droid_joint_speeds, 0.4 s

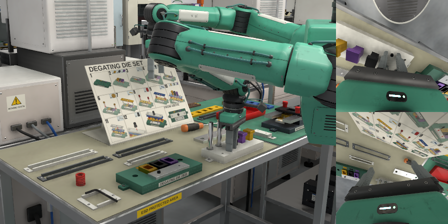R joints 104 41 -95 88 -80 94 -134, 646 -248 244, -1 0 -100, 0 -100 0, 110. L joints 98 -5 -112 111 -91 66 100, 347 -120 39, 0 0 -100, 26 97 0, 24. Torso joints 612. Base. Camera 181 1216 522, 27 -93 -27, -96 -28 1

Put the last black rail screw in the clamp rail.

[0.00, 0.00, 0.00, 0.00, 0.00, 0.00, 0.00, 0.00, 0.00, 0.00, 0.00, 0.00, 0.01, 0.00, 0.00, 1.00, 0.000, 0.000, 0.000, 0.000]
